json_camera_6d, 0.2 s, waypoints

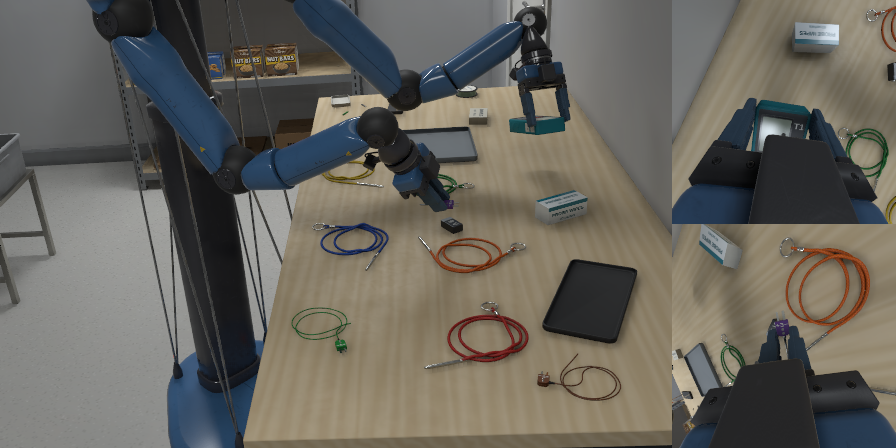R 205 -46 1558, 58 57 58, -27 80 -53, 15. L 481 -239 1788, 17 98 -7, -97 15 -18, 72. Base. Camera 773, -8 -89 -45
{"right": {"position": [0.205, -0.046, 1.558], "rotation": [0.769, -0.150, -0.621, -0.270, 0.804, -0.529], "gripper": 0.015}, "left": {"position": [0.481, -0.239, 1.788], "rotation": [0.162, -0.100, -0.982, -0.972, 0.154, -0.176], "gripper": 0.072}, "base": [0.000, 0.000, 0.000]}

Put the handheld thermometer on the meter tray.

{"right": {"position": [0.236, -0.074, 1.586], "rotation": [0.761, -0.178, -0.624, -0.192, 0.856, -0.479], "gripper": 0.000}, "left": {"position": [0.460, -0.231, 1.736], "rotation": [0.018, -0.152, -0.988, -0.989, 0.140, -0.039], "gripper": 0.062}, "base": [0.000, 0.000, 0.000]}
